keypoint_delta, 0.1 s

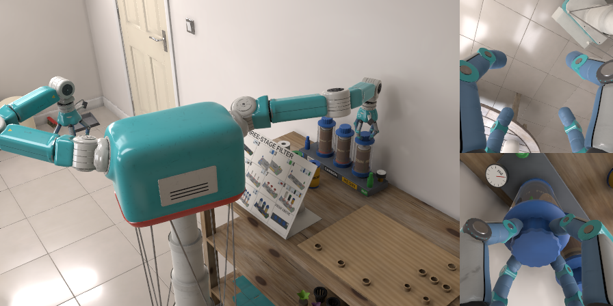R 506 1030 1803, 0 100 0, -63 0 77, 41, tips 0 -27 122, 26 0 122, 0 27 122, -28 0 122. L -626 913 1648, 0 100 0, 96 0 29, 80, tips 0 46 123, 47 0 123, 0 -47 123, -46 0 123. Base. Camera 1259, -2 52 86, 100 5 0

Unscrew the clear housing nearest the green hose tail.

R500499501502500525497500472t500523489i469500483m500468482r533500482 L500500500t500499500i500500500m500500500r500500500 B500500500
